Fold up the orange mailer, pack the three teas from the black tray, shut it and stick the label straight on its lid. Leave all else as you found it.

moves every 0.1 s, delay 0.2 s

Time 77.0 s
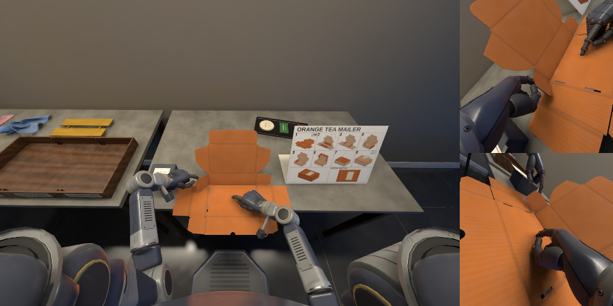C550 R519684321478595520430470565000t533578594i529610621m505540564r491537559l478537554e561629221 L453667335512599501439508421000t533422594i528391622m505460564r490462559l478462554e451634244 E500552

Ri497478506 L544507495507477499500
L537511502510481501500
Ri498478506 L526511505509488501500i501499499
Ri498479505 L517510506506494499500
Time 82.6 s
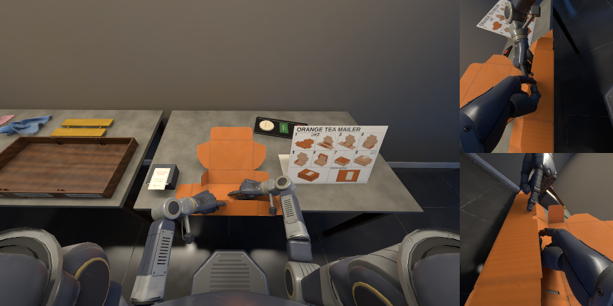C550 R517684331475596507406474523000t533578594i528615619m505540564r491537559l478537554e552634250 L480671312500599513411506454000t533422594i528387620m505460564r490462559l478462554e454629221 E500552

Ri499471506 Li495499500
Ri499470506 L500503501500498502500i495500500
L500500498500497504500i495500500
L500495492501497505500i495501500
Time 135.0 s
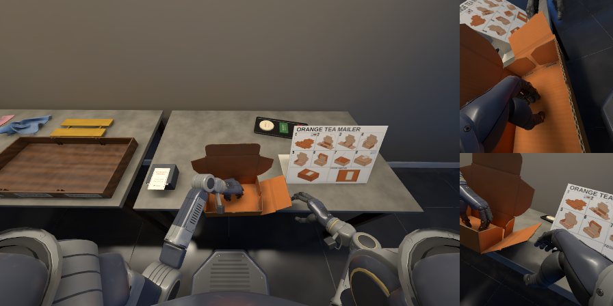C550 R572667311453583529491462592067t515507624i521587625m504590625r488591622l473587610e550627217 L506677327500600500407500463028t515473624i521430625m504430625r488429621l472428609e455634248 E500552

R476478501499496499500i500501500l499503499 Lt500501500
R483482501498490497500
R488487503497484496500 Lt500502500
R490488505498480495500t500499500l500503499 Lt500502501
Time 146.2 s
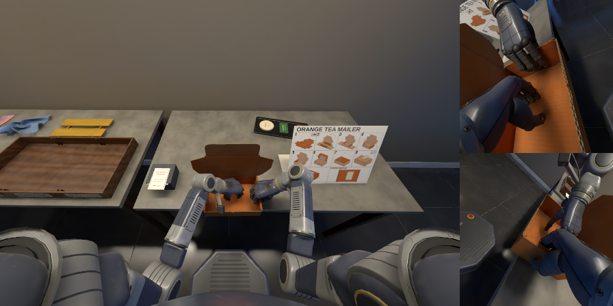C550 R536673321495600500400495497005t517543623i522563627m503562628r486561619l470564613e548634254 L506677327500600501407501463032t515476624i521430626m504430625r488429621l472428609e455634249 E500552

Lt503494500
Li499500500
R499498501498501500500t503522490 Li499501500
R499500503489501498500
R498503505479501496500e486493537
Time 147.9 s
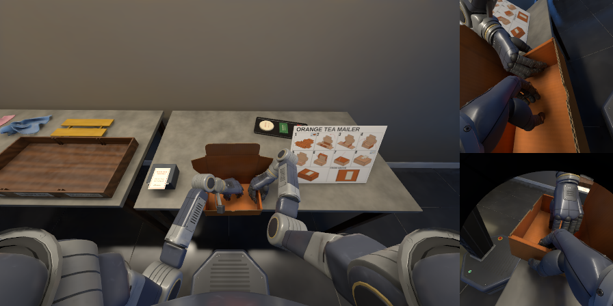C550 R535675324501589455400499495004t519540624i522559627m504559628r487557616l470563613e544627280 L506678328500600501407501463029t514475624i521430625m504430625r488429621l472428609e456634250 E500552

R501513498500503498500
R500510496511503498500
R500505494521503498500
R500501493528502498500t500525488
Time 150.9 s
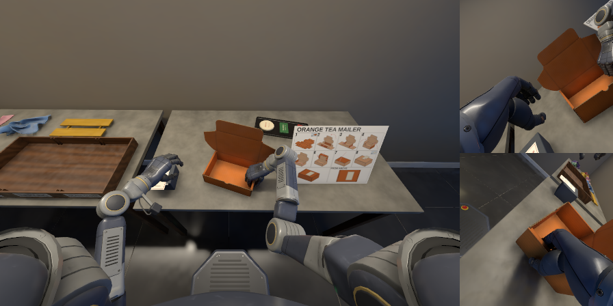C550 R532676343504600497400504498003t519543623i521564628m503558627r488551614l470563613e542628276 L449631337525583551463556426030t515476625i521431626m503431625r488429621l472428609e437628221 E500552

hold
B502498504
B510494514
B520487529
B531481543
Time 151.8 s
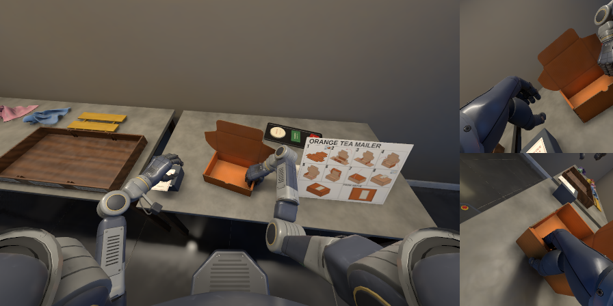C550 R532675344504600497400504498003t519543623i521564628m503558627r488551614l470563613e543628277 L449630338525582551463557426030t515476625i521431626m503431625r488429621l472428609e437628223 E500552

Rm501493497r501494497 B549472569
Rt498522490m501492497r501493495 B545474564
Rt497522490m501491497r501492495 B539477555
Rt495522489r501492494 B531481543
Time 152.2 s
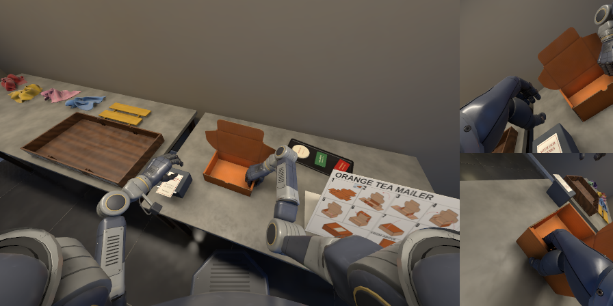C550 R532676343504600497400503498003t519543623i521564628m504558627r488550614l470563613e542628275 L449631337524583551463556426030t515476625i521431626m503431625r488429621l472428609e436628221 E500552

Rt494523489m500492497r501492495 B521487529
Rt493524488r501492494 B510494515
hold
hold
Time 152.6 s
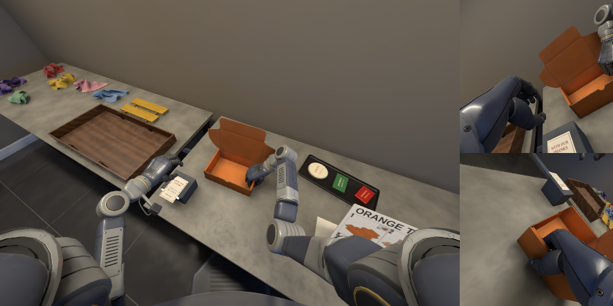C551 R531676342503600496400503498003t519542623i521564628m504556627r489548613l470563613e541628274 L449631336524583551463556426030t515476625i521431626m503431625r488429621l472428609e436628220 E500552

hold
hold
hold
R501500500500500500500t499515493i500492498m500495498r501495497 L501500500
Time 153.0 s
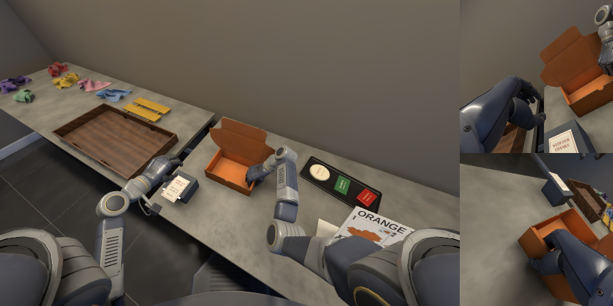C550 R532676343504600497400504498003t518542623i520564628m503556627r488547612l471563613e543628275 L449631337525582551463557426030t515476625i521431626m503431625r488429621l472428609e437628221 E500552

Rt500504499i500498500m500499500r500499499
Rt500499500i500501500m500501500r500501500l500501500
Rt499498500i500503500m500503500r500503501l499503500
Rt499497499i500504499m500504499r499504501l499504500
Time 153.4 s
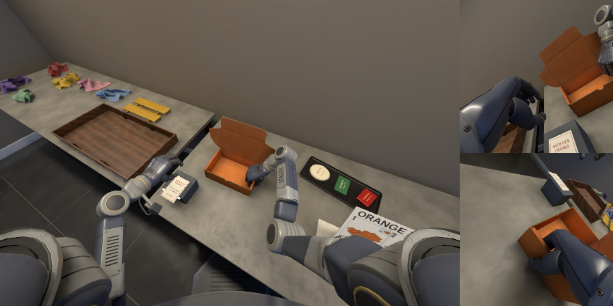C550 R532676343504600496400504498003t519542623i520564628m503556627r487547612l470563613e542628275 L449631337525583551463556426030t515476625i521431626m503431625r488429621l472428609e437628221 E500552

Rt499495500i500504499m500507499r499507502l498509500
Rt497484501i500509498m501512499r499515506l498523497
Rt497485501i500507498m501512499r499520507l499526496
Ri500503499r500515505l501525494
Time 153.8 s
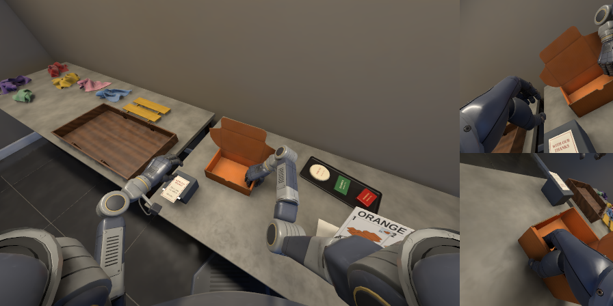C550 R532676343504600496400504499011t519538623i520568627m503560627r487551613l470565613e542628275 L449631337525583551463556426030t515476625i521431626m503431625r488429621l472428609e437628221 E500552

Rt498495500i501499500r501509503
Ri501498500l503509497
Rl502503499
Rt500499500i500499500m500499500r501500501l502500500
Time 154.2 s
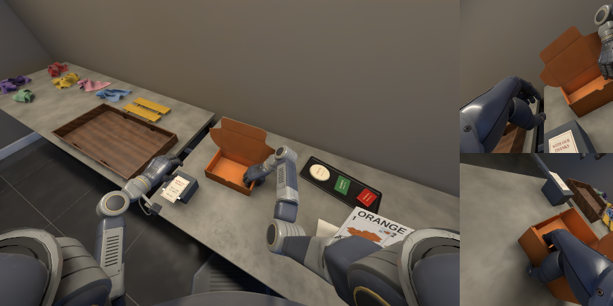C550 R532676343504600497400504499034t516523624i521574626m504572626r486570620l470593608e542628275 L449631337525583551463556426030t515476625i521431626m503431625r488429621l472428609e437628221 E500552

Rl501497501
R500496499l501495502
R500486499l500495502
R500474499l500495502
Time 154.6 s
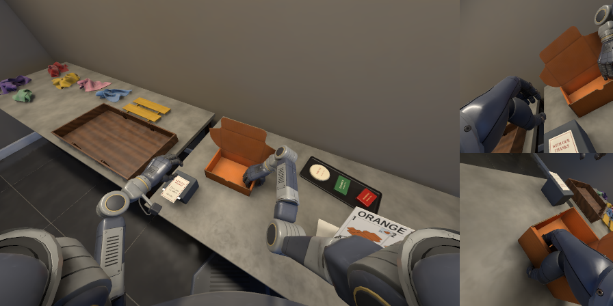C550 R532676343504600496400504499035t515522624i521572626m504572626r488572622l472594607e542628275 L449631337525583551463556426030t515476625i521431626m503431625r488429621l472428609e437628221 E500552

R501464499l499497501
R501460499500503501500l500496500
R502462497502511502500l500495500
R504469495503519503500l501490500
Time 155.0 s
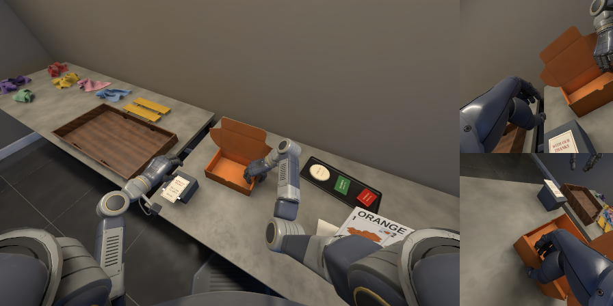C550 R532663343504600497400504499035t515522624i521572626m504571626r488572622l472588610e542627276 L449631337525583551463556426030t515476625i521431626m503431625r488429621l472428609e437628221 E500552

R510479495503524503500l501490499
R519487496502527502500l501490498
R528491496502529502500l499498498
R535492496502531503500
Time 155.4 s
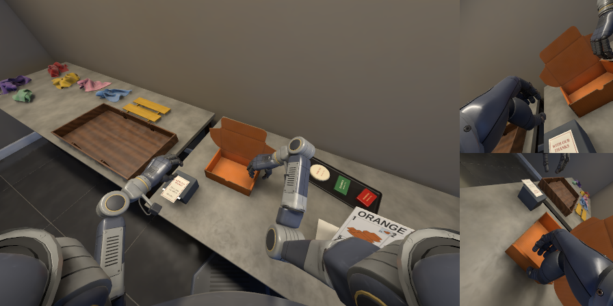C550 R535651342500600501404499529035t515522624i521572626m504571626r488572622l474575610e541629272 L449631337525583551463556426030t515476625i521431626m503431625r488429621l472428609e437628221 E500552

R541493497502532503500e504505482
R544494497502532502500
R544495496501530501500
R542495496501528501500
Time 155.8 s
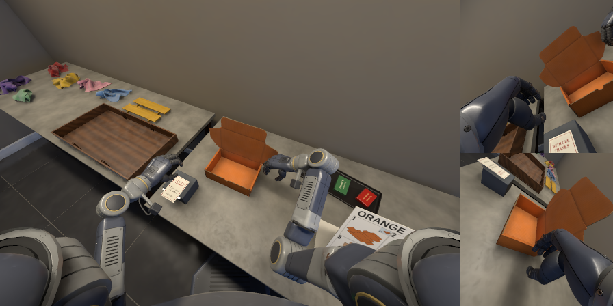C550 R551648341496600504428494569035t515522624i521572626m504571626r488572622l473574609e544632263 L449631337525583551463556426030t515476625i521431626m503431625r488429621l472428609e437628221 E500552

R537496497501525501500
R528497498501520501500
R515498499501510500500
hold
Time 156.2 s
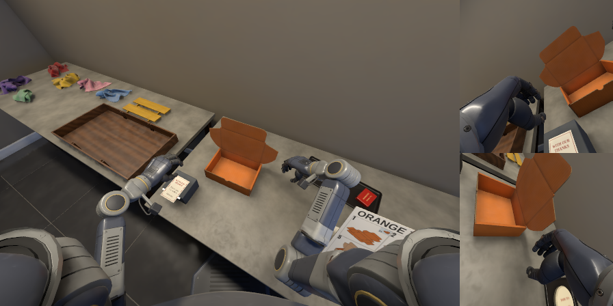C550 R568646340497600507461492592035t515522624i521572626m504571626r488572622l473574609e546633257 L449631337525583551463556426030t515476625i521431626m503431625r488429621l472428609e437628221 E500552

R500499499500500500500
hold
Ri500501500
Rt500490502i500512500m500506500r500502500
Rt497471499i500529496m500520499r499514500l499506500
Rt500453489i500547487m500544491r499536496l498521496
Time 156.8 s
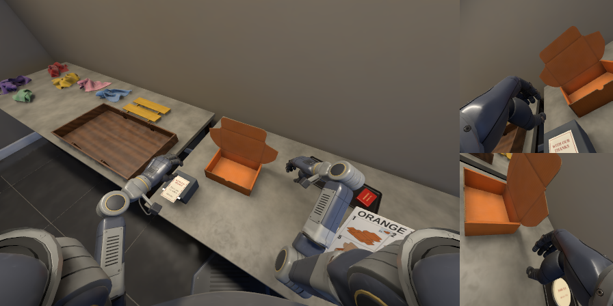C550 R570646340497600508466492594035t515522624i521572626m504571626r488572622l473574609e546633256 L449631337525583551463556426030t515476625i521431626m503431625r488429621l472428609e437628221 E500552

Rt499454483i500543484m500550484r500546489l497535489
Rt501468482r501542484l497541478
R500500499i500514491m500516491r501524488l499527482
Rm500507495r500512493l501513488
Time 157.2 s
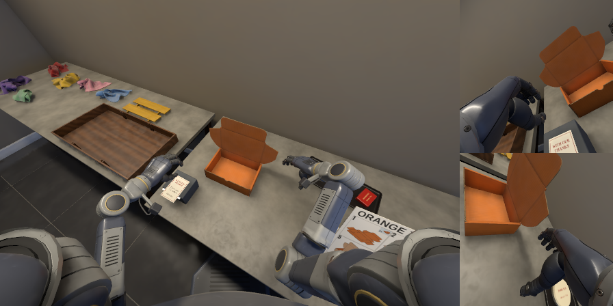C550 R570646340497600508466492594096t514479618i521616616m504611619r487604619l470594606e546633257 L449631337525583551463556426030t515476625i521431626m503431625r488429621l472428609e437628221 E500552

Rr500505496l500506492
Rl500504495
R501500497 B500500502
R503500495500501500500l500501500 B501500504
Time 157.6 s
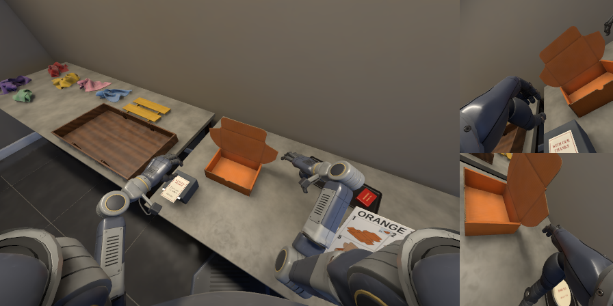C550 R570646340497600508466492594096t515464606i521630607m504630609r488629606l470622587e546633256 L449631337525583551463556426030t515476625i521431626m503431625r488429621l472428609e437628221 E500552

R505499493500502500500l500501500 B502500506
R507499491500502500500 B504500509
R509500490500502500500 B505499511
R510500488500503500500 B505499513
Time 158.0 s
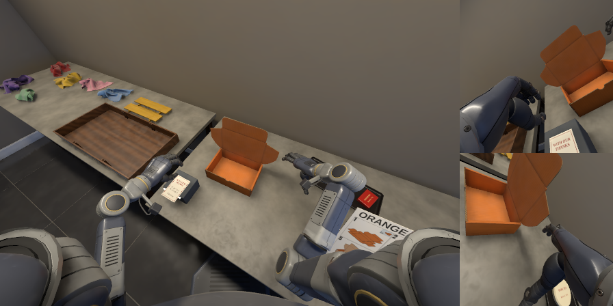C550 R571646339497600508467492594096t515464606i521630607m504630608r488630604l469625583e547633255 L449631337525583551463556426030t515476625i521431626m503431625r488429621l472428609e437628222 E500552

R511500485500503500500 B505499515
R512499483500504500500 B506500518
R512499482500504500500 B507499519
R513500481500504500500 B508499520
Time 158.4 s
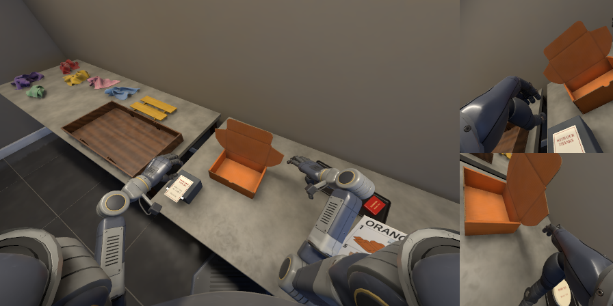C550 R575646333497600508471492595096t515464606i521630607m504630608r488630604l469625583e548634250 L449631337525583551463556426030t515476625i521431626m503431625r488429621l472428609e437628221 E500552

R514500479500504500500 B508499521
R514500478500504500500 B508499522
R514499477500505500500 B509499523
R514499476500505500500 B509499523
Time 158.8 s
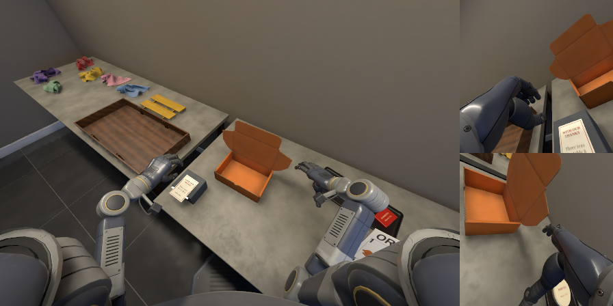C550 R581646325498600508477492597096t515464606i521630607m504630608r488630604l469625583e551634243 L449631337525583551463556426030t515476625i521431626m503431625r488429621l472428609e437628222 E500552

R513500477500505500500e507495474 B509499523
R512500477500505500500 B508499523
R512500477500504500500 B508499523
R512500477500504500500 B508499522
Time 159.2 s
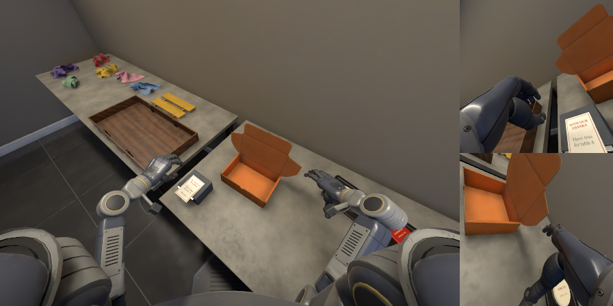C550 R587646315498600508485491598096t515464606i521630607m504630608r488630604l469625583e554632232 L449631337525583551463556426030t515476625i521431626m503431625r488429621l472428609e437628222 E500552

R511500478500504500500 B508499521
R509500479500504500500 B508499520
R508500480500504500500 B507499519
R507500482500503500500 B506499517
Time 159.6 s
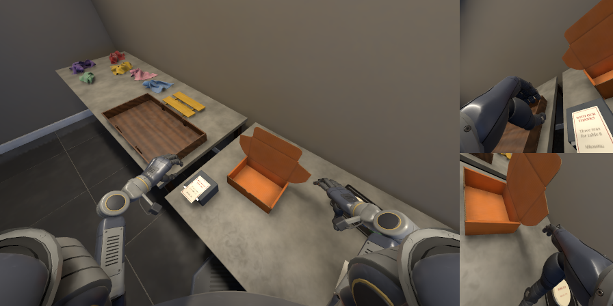C550 R592646307499600509490491599096t515464606i521630607m504630608r488630604l469625583e554630224 L449631337525583551463556426030t515476625i521431626m503431625r488429621l472428609e437628222 E500552

R507499484500503500500 B505499515
R506499486500503500500 B505499512
R504500488 B504499510
R503500491500501500500 B503500508
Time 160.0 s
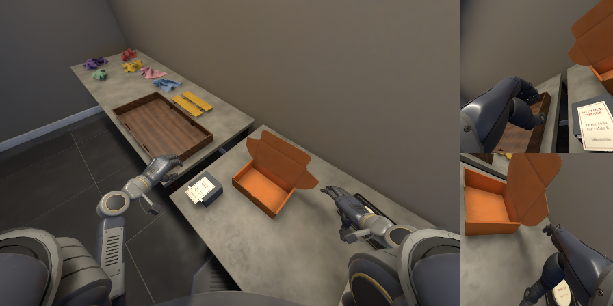C550 R596646298500600509496491600096t515464606i521630607m504630608r488630604l469625583e552627216 L449631337525583551463556426030t515476625i521431626m503431625r488429621l472428609e437628222 E500552

R502500493500501500500 B502500506
R501500495500501500500 B502500504
hold
hold
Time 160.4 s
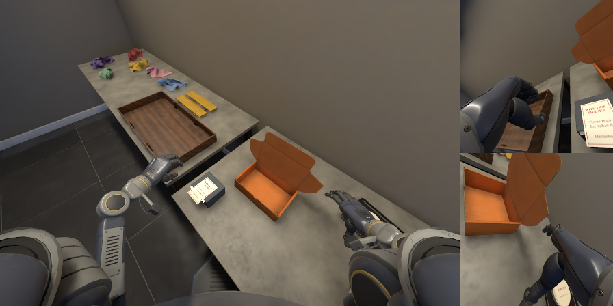C550 R597646294500600509499491600096t515464606i521630607m504630608r488630604l469625583e551626213 L449631337525583551463556426030t515476625i521431626m503431625r488429621l472428609e437628222 E500552

hold
hold
R514502503499508500500t500504505i500493506m500494506r500495505l502495506
R529504507499517499500t500512510i500487510m500488510r500488510l503490511
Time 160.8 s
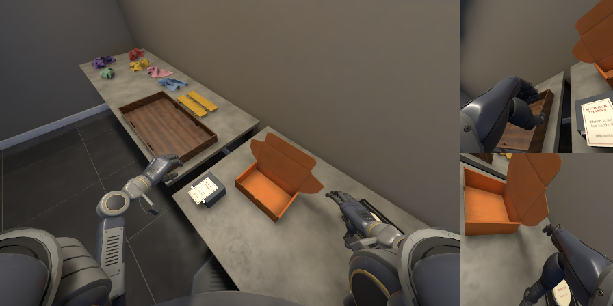C550 R597646294500600509499491600096t515464606i521630607m504630608r488630604l469625583e551626213 L449631337525583551463556426030t515476625i521431626m503431625r488429621l472428609e437628222 E500552

R538506510499521499500i500487510m500488510
R541507510498522499500t500510507i500487509m500487509r500488509l501492508
R542508508498521499500t501506503m500494503r500490507l500491507
R542509505498519499500t500504502m500494503r500495503l500496503
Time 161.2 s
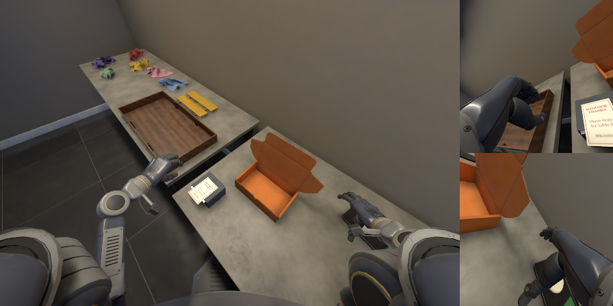C550 R610648297502600507523493597096t515474615i521618617m504619618r488620614l472616593e551629222 L449631337525583551463556426030t515476625i521431626m503431625r488429621l472428609e437628222 E500552

R539511503498517500500t500504502i500497502m500496502r500496502l500495503e491505582
R537511503499515501500t500505503i500498501e497497578
R542509503499515500500t500504502i500495502
R549509503498516501500t500495497i500499500
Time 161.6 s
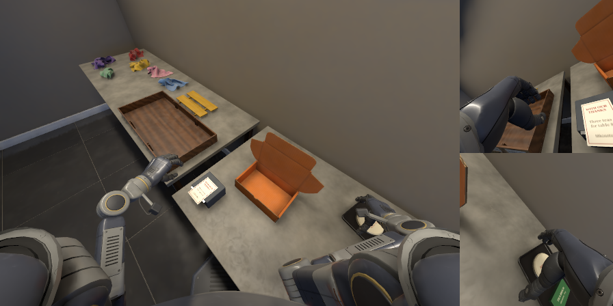C550 R627653299503600503549496587096t515481619i521611621m504612622r488612619l472609598e549634251 L449631337524583551463556426030t515476625i521431626m503431625r488429621l472428609e437628222 E500552

R553508504498516501500t500501500
R552506504499515501500t500514504i500495502m500497501
R540504502499511500500t500530507i499487504m500493502
R519501500499506500500t501540504i499480505m500489502
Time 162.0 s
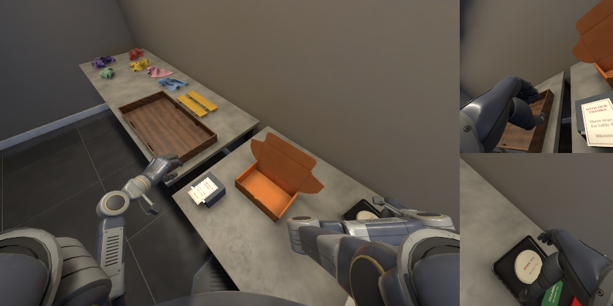C550 R648657301500600501568499573096t515481619i521609622m504610623r488611619l472608599e557628278 L449631337525583551463556426030t515476625i521431626m503431625r488429621l472428609e436628221 E500552

R504500499t500490498i500506498m500503500l500499501
Rt500477496
Rt500472495l500500501
Rl500501500
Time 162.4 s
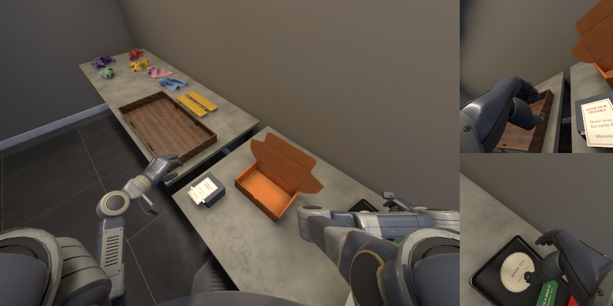C550 R656658302499600500574501568085t515503626i521600625m504606624r488611619l472608599e565623285 L449631337524583551463556426030t515476625i521431626m503431625r488429621l472428609e436628221 E500552

hold
R499499500
hold
hold
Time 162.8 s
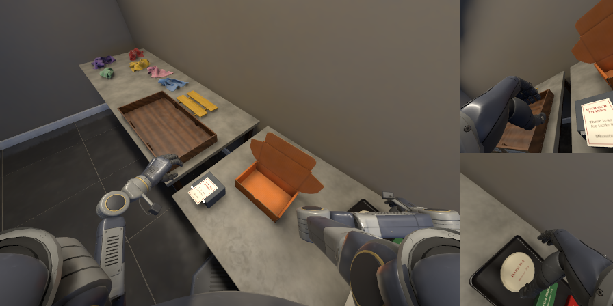C550 R656658302500600500574500568096t515484621i521609622m504611624r488611619l472608600e564624284 L449631337524583551463556426030t515476625i521431626m503431625r488429621l472428609e436628221 E500552

hold
R496509495i500501499m500500499
R492518492
R491523491t500499500e487508488
R492523493e489506489
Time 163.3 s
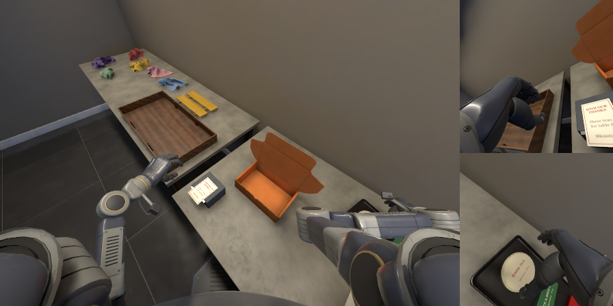C550 R655659301500600500574500568096t515484621i521610622m504611623r488611619l472608600e564624283 L449631337524583551463556426030t515476625i521431626m503431625r488429621l472428609e436628221 E500552

R495523496e492505491
R498522498
R500519499
R500516499
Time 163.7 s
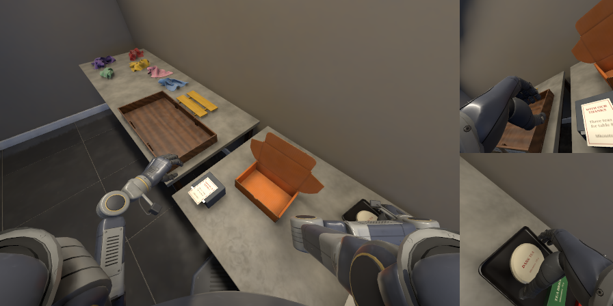C550 R652669299500600500574500568096t515483621i521610621m504611623r488611619l472608600e559627278 L449631337524583551463556426030t515476625i521431626m503431625r488429621l472428609e436628221 E500552

R500509499
hold
hold
hold
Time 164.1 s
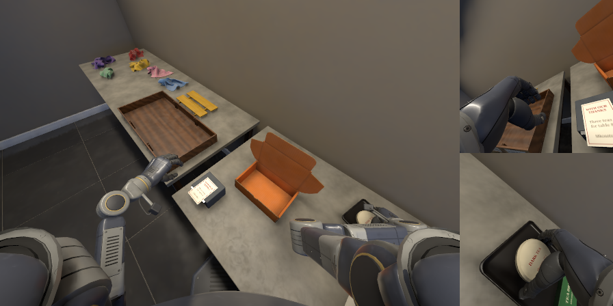C550 R652677299500600500574500568096t515483621i521610621m504611623r488611619l472608600e559628277 L449631337524583551463556426030t515476625i521431626m503431625r488429621l472428609e436628221 E500552

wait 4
Rt500506503i500497503m500496503r500496502l500493504
hold
Rt500507502i500496502m500495502r500496502
Rt500505501i500495502m500494500r500496501l501500500
Rr500496501l500501500
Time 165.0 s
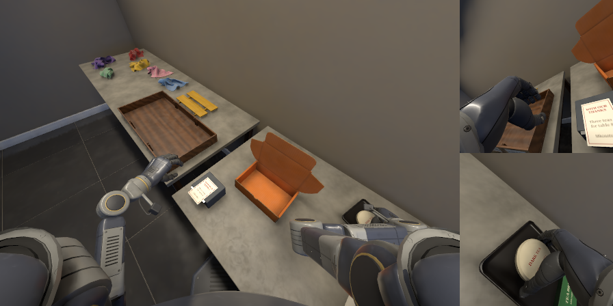C550 R652677299500600500574500568096t515486623i521609623m504608625r488608621l472603603e559628277 L449631337524583551463556426030t515476625i521431626m503431625r488429621l472428609e436628221 E500552

Rt500500501m500495500r500494500l500503499
Rt500499500m500499500r500495500l500504498
Rt500495499i500492501r500495500
Rr500495500
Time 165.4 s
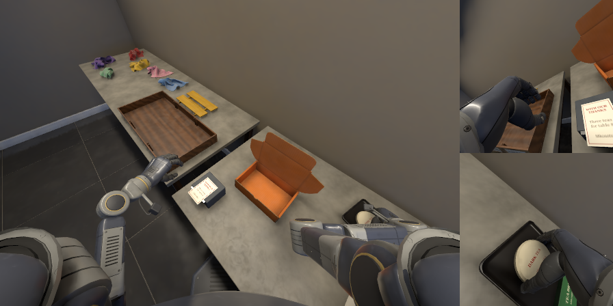C550 R652677299500600500574500568096t515491623i521604625m504603625r488603622l472604603e559628277 L449631337524583551463556426030t515476625i521431626m503431625r488429621l472428609e436628221 E500552

Ri500495501r500495500
Rt500516504m500497501r500498500l500499501
Rt501526505i500496502m500494501
Rt501530504i500489502m500493501l500498501
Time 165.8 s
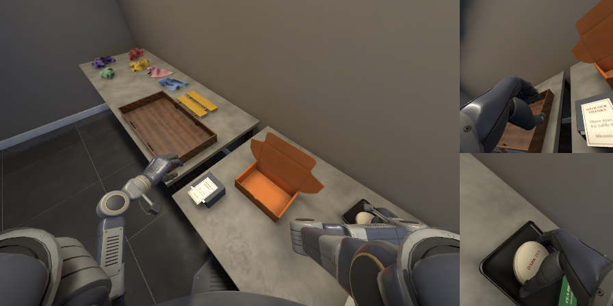C550 R652677299500600500574500568096t515485622i521598625m504603625r488597622l472607601e559628277 L449631337524583551463556426030t515476625i521431626m503431625r488429621l472428609e436628221 E500552

R500499500t500524503i499484502m500493500r500495501l500498501
Ri499483503l500498501
Rl500498501
Rl500498501
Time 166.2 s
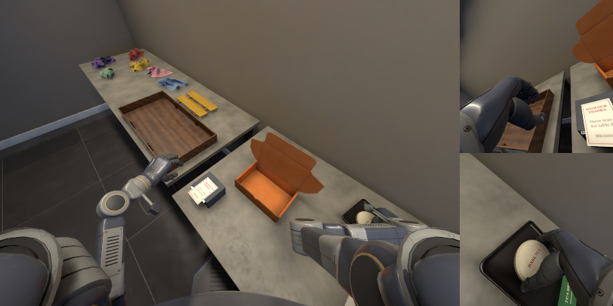C550 R652676299500600500574500568093t515493624i521601625m504602625r488597621l472602603e559628277 L449631337525583551463556426030t515476625i521431626m503431625r488429621l472428609e437628222 E500552

Rl500498501
Rt499523503l499498501
R491499501500497500500
R475498507500491500500
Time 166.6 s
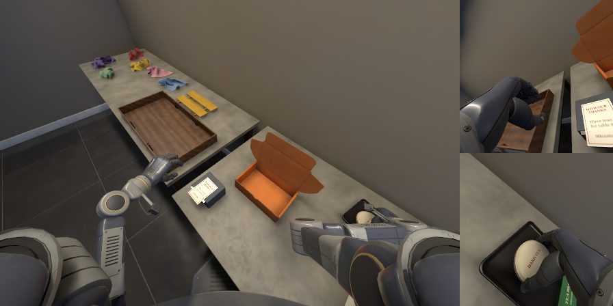C550 R652676299500600500574500568093t515492624i521600626m504601625r488596622l473597606e559628277 L449631337524583551463556426030t515476625i521431626m503431625r488429621l472428609e436628221 E500552

R462497511500487500500
R455496513500485500500
R450496514500483500500
R446496516501481500500
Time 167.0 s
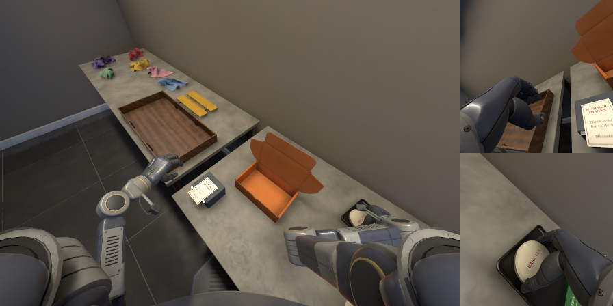C550 R643676302500600500565500576094t514491624i521599626m504600625r487596622l472595607e552631269 L449631337524583551463556426030t515476625i521431626m503431625r488429621l472428609e436628221 E500552

R444496518501480500500
R441496519500479501500
R438497519500479501500
R437497519500478501500
